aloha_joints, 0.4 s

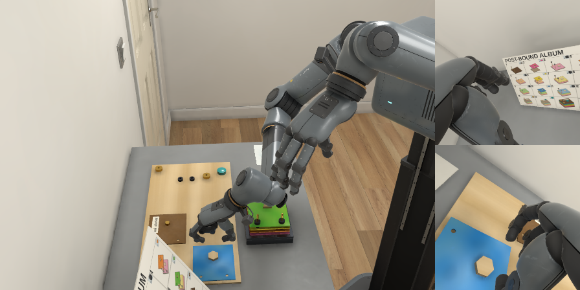R joints 26 38 -49 91 8 -82 96, 592 -241 918, -1 2 -100, 70 -71 -2, 28, tips 17 16 108, 27 77 109, 6 44 75, -13 40 67. L joints 98 57 -64 86 -102 85 -129, 605 60 1366, 0 0 -100, -100 0 0, 96, tips 17 13 122, 29 -106 123, 6 -107 125, -18 -107 121. Torso joints 817. Base. Camera 1103 476 1858, -49 -66 -58, -79 61 -3
[1.719, 0.995, -1.123, 1.501, -1.788, 1.479, -2.256, 1.00, 0.017, 0.013, 0.122, 0.029, -0.106, 0.123, 0.006, -0.107, 0.125, -0.018, -0.107, 0.121, 0.448, 0.658, -0.858, 1.581, 0.140, -1.438, 1.675, 0.29, 0.017, 0.016, 0.108, 0.027, 0.077, 0.109, 0.006, 0.044, 0.075, -0.013, 0.040, 0.067, 0.817, 0.000, 0.000, 0.000]

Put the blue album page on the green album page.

[1.718, 0.995, -1.123, 1.500, -1.788, 1.479, -2.257, 1.00, 0.017, 0.013, 0.122, 0.029, -0.106, 0.123, 0.006, -0.107, 0.125, -0.018, -0.107, 0.121, 0.464, 0.604, -0.907, 1.437, 0.109, -1.364, 1.736, 0.29, 0.017, 0.015, 0.109, 0.026, 0.077, 0.109, 0.006, 0.044, 0.075, -0.013, 0.040, 0.067, 0.817, 0.000, 0.000, 0.000]
